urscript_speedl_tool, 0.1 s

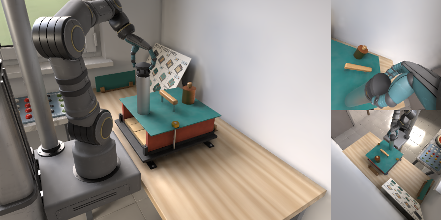R -74 257 812, 0 100 0, 98 0 -18, 51, tips 13 8 105, 17 72 105, 3 71 105. Base. Camera 601, 2 48 88, 100 -4 0

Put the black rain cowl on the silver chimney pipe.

speedl(in_tool([0.000, 0.000, 0.003, 0.00, 0.00, 0.00]), a=5)
rq_move(140)
set_thumb([0.000, 0.000, 0.000])
set_index([0.000, 0.000, 0.000])
set_middle([0.000, 0.000, 0.000])
set_base([0.000, 0.000, 0.00])
